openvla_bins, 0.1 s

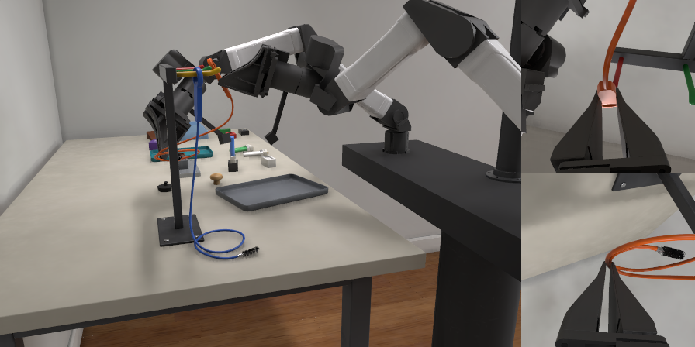R -207 -40 968, -47 76 -46, 41 -27 -87, 5. L -75 -187 919, -96 -24 -11, 2 35 -94, 16. Camera 331, -3 -96 -26

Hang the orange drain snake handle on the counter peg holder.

128 128 128 128 128 128 9 125 130 128 128 127 130 44
